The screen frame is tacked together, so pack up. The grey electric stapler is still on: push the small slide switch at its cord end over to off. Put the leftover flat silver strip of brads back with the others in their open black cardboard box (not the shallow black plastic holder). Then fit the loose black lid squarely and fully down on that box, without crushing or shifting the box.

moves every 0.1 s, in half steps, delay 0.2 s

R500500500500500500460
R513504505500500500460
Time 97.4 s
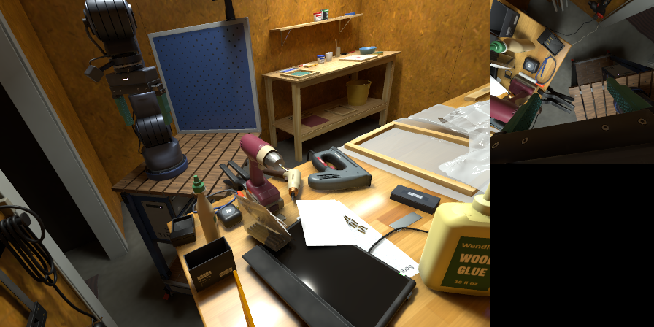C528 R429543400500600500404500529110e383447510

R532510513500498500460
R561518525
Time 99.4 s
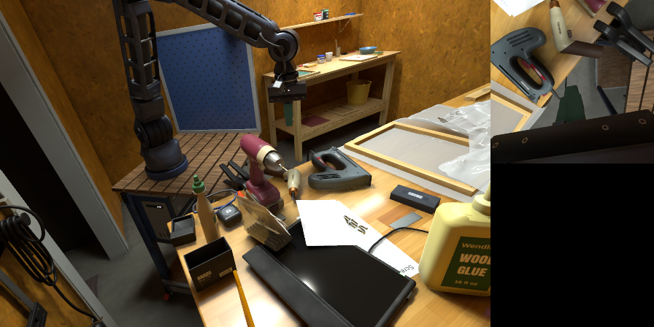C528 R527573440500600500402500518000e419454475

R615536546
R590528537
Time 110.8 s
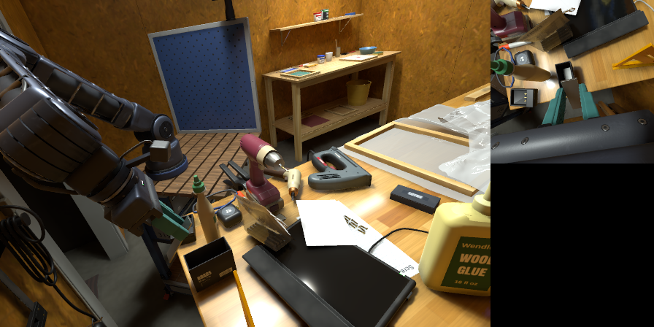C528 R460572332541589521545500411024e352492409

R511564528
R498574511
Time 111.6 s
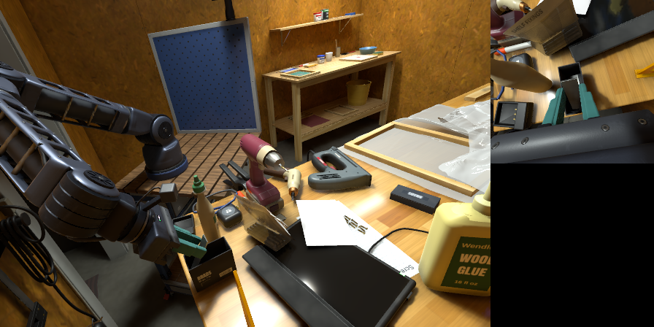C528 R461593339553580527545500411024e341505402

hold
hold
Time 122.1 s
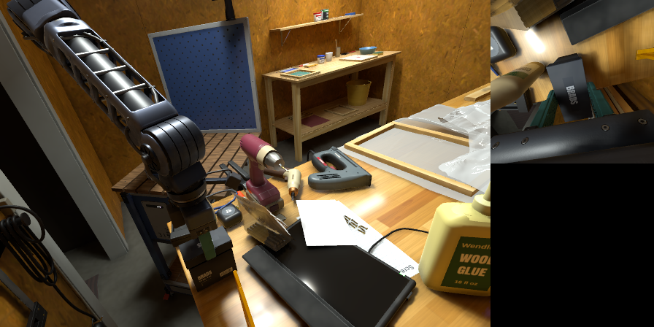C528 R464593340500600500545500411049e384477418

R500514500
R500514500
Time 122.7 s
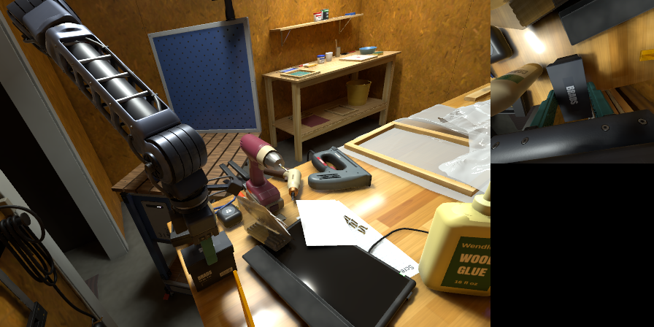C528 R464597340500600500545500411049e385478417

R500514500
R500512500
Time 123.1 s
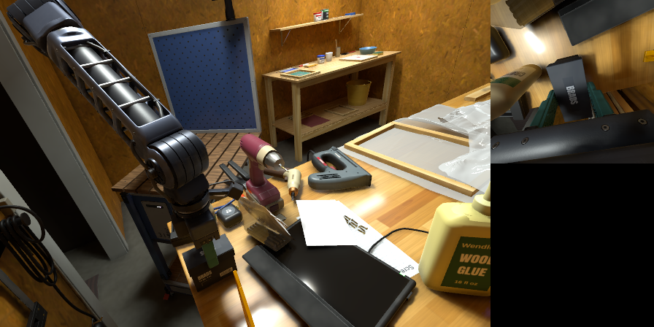C528 R464599340500600500545500411049e385479416

hold
R500498500
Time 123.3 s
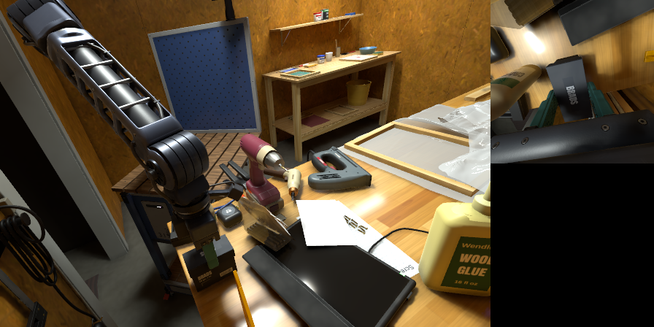C528 R464600340500600500545500411049e385480416

hold
hold
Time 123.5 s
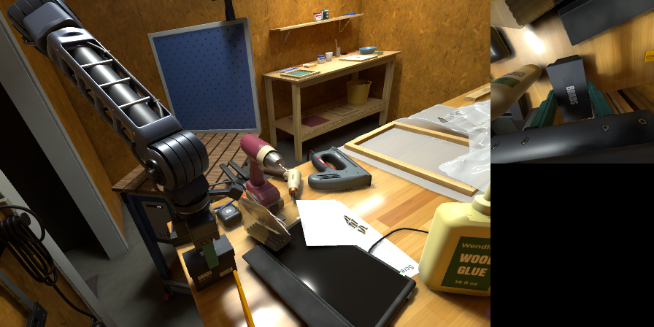C528 R464599340500600500545500411049e385479416

hold
R500500500500500500516
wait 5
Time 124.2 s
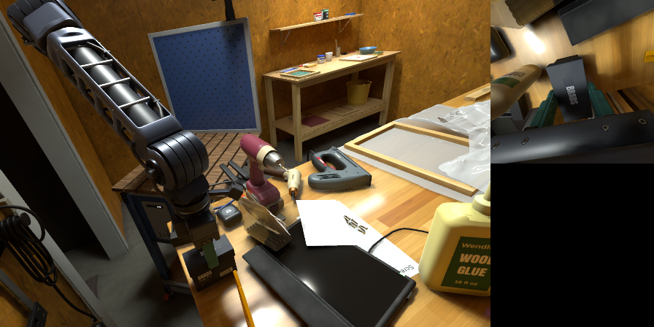C528 R464599340500600500545500411049e385479416

R500494500
R500478500
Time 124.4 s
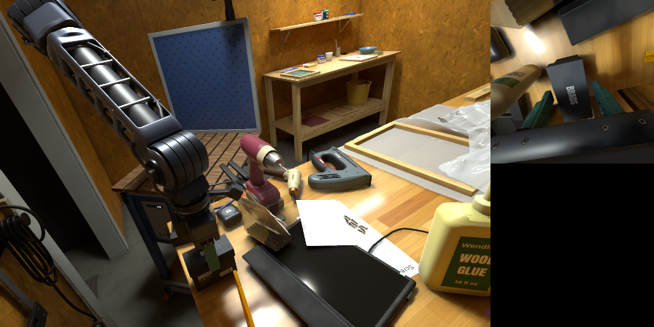C528 R464600340500600500545500411065e385479416

R500456500
R500430500
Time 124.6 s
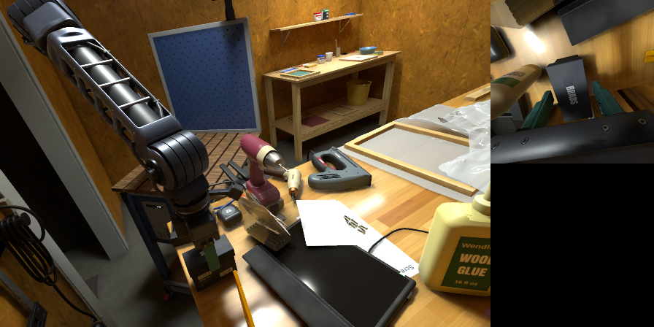C528 R464599340500600500545500411065e385479416

R500412500
R500404500
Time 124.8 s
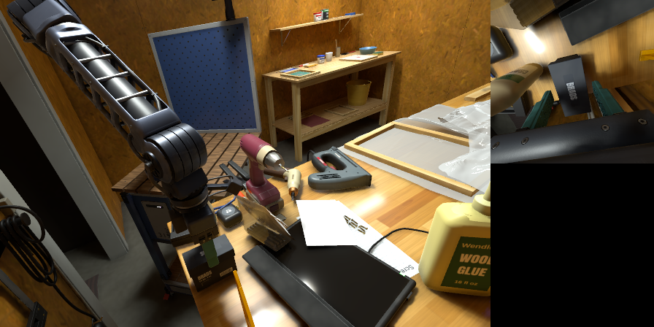C528 R464595340500600500545500411065e385478417

R500412500
R500430500
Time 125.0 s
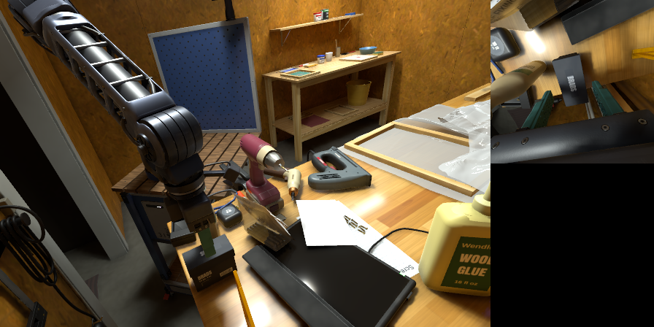C528 R464587340500600500545500411065e384476420

R500452500
R500474500
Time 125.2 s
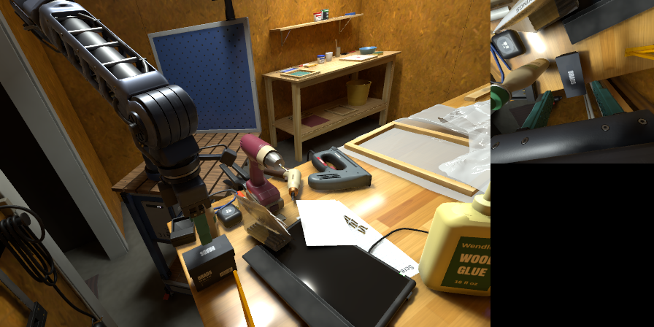C528 R464579340500600500545500411065e384473423

hold
hold
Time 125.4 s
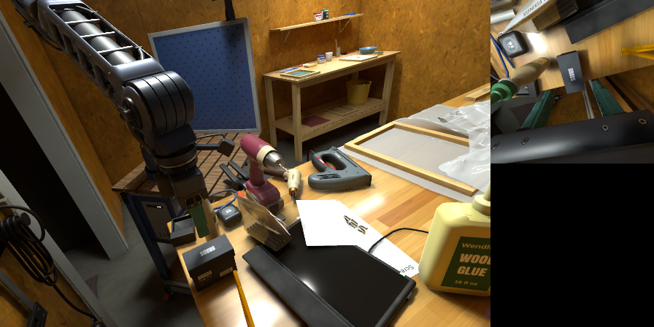C528 R464575340500600500545500411065e384472425

hold
hold
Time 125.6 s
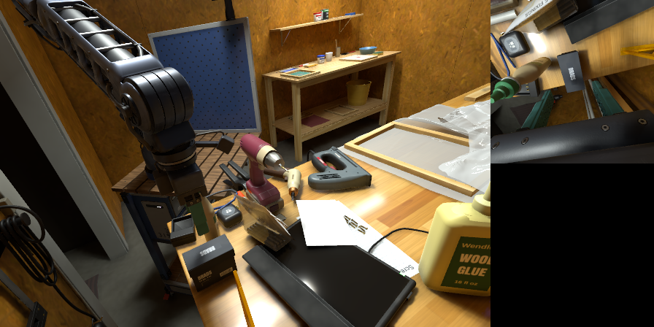C528 R464574340500600500545500411065e384472426

hold
hold
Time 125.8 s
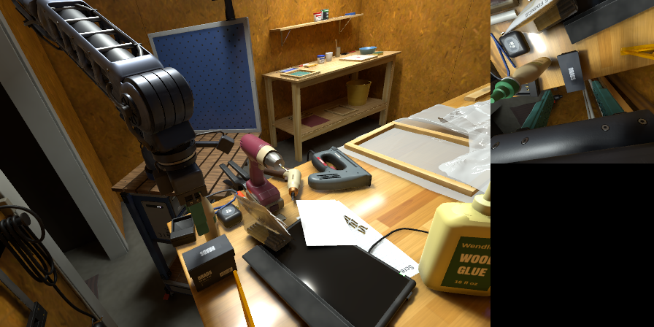C528 R464574340500600500545500411065e384472426

hold
hold
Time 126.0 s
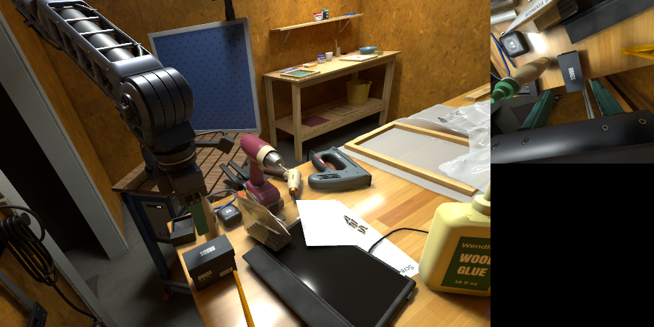C528 R464574340500600500545500411065e384472426

hold
hold
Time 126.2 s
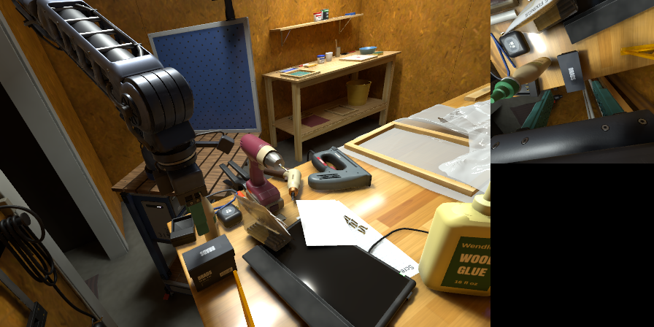C528 R464574340500600500545500411065e384472426

done
